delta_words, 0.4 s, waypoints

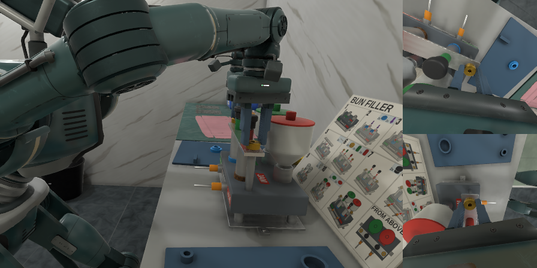R 112 140 507, 1 100 -1, -97 0 -25, 27. L 108 138 738, -1 100 0, -21 -1 98, 26. Base. Camera 330, 1 26 97, 100 -5 0

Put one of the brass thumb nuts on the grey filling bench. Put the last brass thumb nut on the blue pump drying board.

R up 3 near 1 ccw 56 tipleft 1 close 9 L up 2 tipaway 1 ccw 56 tipright 1 close 7 B500500500
